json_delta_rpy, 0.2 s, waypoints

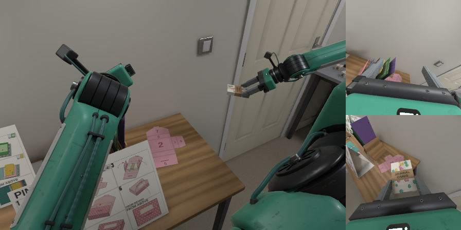R 513 -235 305, 61 50 -61, 63 -77 0, 63. L 570 330 523, 88 -34 -33, -21 -90 38, 110. Base. Camera 88 478 781, 63 -47 -62, -61 -80 -1

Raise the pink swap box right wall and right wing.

{"right": {"position": {"x": 0.2, "y": 1.2, "z": 0.7}, "grip": 0.45}, "left": {"position": {"x": 0.5, "y": 1.4, "z": -0.3}, "rotation": {"roll": 0.0, "pitch": 0.0, "yaw": 0.1}}, "base": {"forward": -1.2, "left": -55.0, "turn_left": 3.6}}
